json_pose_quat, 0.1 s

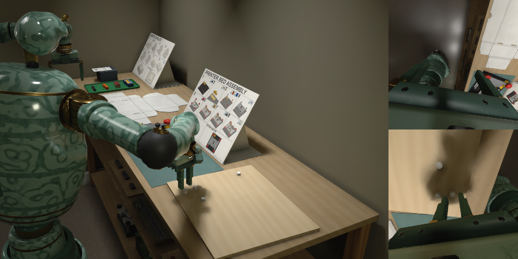R 276 -448 47, 0 0 -100, -96 27 0, 25. L 463 286 239, 0 0 -100, 78 -62 0, 110. Base. Camera -618 -1026 720, 78 47 -41, 52 -85 1
{"right": {"position": [0.276, -0.448, 0.047], "rotation": [0.001, -0.605, 0.796, 0.000], "gripper": 0.025}, "left": {"position": [0.463, 0.286, 0.239], "rotation": [0.001, -0.900, -0.436, -0.001], "gripper": 0.110}, "base": [0.000, 0.000, 0.000]}

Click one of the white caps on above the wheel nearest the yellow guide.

{"right": {"position": [0.278, -0.449, 0.035], "gripper": 0.026}}
